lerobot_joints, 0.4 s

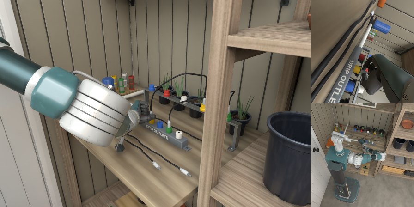R joints 53 47 -97 93 -62 -32 53, 614 -110 61, 95 -14 -28, 16 99 3, 0, tips 12 42 104, 18 61 108, 6 45 62, -10 43 55, -22 42 50. Torso joints 750. Base. Camera 112 -748 480, 57 71 -41, 78 -63 -2
{"j1.pos": 53.1, "j2.pos": 47.2, "j3.pos": -97.5, "j4.pos": 93.3, "j5.pos": -62.4, "j6.pos": -31.7, "j7.pos": 53.3, "grip.pos": 0, "thumb_x.pos": 11.9, "thumb_y.pos": 41.6, "thumb_z.pos": 103.7, "index_x.pos": 18.0, "index_y.pos": 61.1, "index_z.pos": 107.8, "middle_x.pos": 6.3, "middle_y.pos": 45.0, "middle_z.pos": 62.1, "ring_x.pos": -10.4, "ring_y.pos": 43.5, "ring_z.pos": 55.2, "little_x.pos": -22.2, "little_y.pos": 42.4, "little_z.pos": 50.2, "t1.pos": 750.4, "forward.pos": 0.0, "left.pos": 0.0, "turn_left.pos": 0.0}

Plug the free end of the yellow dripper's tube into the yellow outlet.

{"j1.pos": 54.9, "j2.pos": 47.5, "j3.pos": -98.1, "j4.pos": 95.9, "j5.pos": -56.6, "j6.pos": -32.1, "j7.pos": 47.1, "grip.pos": 0, "thumb_x.pos": 11.6, "thumb_y.pos": 39.0, "thumb_z.pos": 103.9, "index_x.pos": 17.8, "index_y.pos": 64.1, "index_z.pos": 108.3, "middle_x.pos": 6.3, "middle_y.pos": 45.0, "middle_z.pos": 62.2, "ring_x.pos": -10.5, "ring_y.pos": 43.6, "ring_z.pos": 54.5, "little_x.pos": -21.8, "little_y.pos": 42.4, "little_z.pos": 50.2, "t1.pos": 750.2, "forward.pos": -0.1, "left.pos": -0.2, "turn_left.pos": -0.1}
